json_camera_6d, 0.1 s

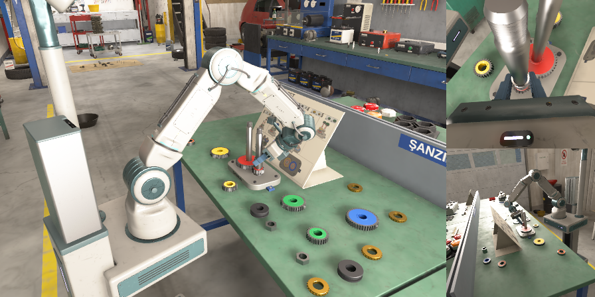R 132 43 1217, -59 50 64, 51 -38 77, 32. Base. Camera 644, -2 -90 -43
{"arm": {"position": [0.132, 0.043, 1.217], "rotation": [-0.626, -0.780, 0.027, 0.510, -0.383, 0.770], "gripper": 0.032}, "base": [0.000, 0.000, 0.000]}

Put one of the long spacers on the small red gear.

{"arm": {"position": [0.132, 0.048, 1.219], "rotation": [-0.626, -0.780, 0.028, 0.509, -0.381, 0.771], "gripper": 0.021}, "base": [0.000, 0.000, 0.000]}
